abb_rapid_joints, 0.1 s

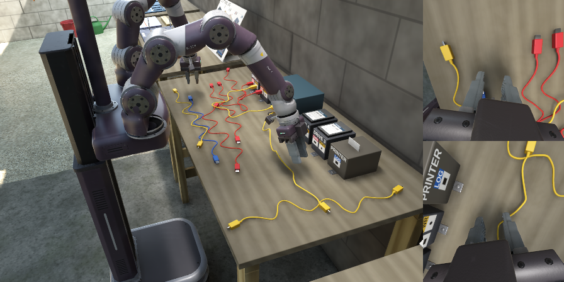R joints 12 31 33 81 -41 24 81, 519 -348 72, 20 -32 -93, -84 -54 0, 32. L joints 31 13 40 105 -38 14 75, 348 400 72, 8 22 -97, 94 -34 0, 32. Torso joints 733. Base. Camera 29 -1123 732, 21 81 -55, 96 -29 -6
T_ROB_R: MoveAbsJ [12.1,30.8,33.0,81.3,-40.6,24.3,81.2], vmax, fine, tool0;
T_ROB_R: g_MoveTo 31.9;
T_ROB_L: MoveAbsJ [31.1,12.9,40.3,105.3,-37.7,13.8,75.4], vmax, fine, tool0;
T_ROB_L: g_MoveTo 31.9;
Set_torso [733.4];
Set_base [0.0,0.0,0.0];

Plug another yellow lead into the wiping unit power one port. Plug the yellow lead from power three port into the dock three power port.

T_ROB_R: MoveAbsJ [18.4,34.4,31.2,77.5,-37.8,26.5,79.2], vmax, fine, tool0;
T_ROB_L: MoveAbsJ [33.7,3.0,53.9,101.3,-51.4,15.7,94.7], vmax, fine, tool0;
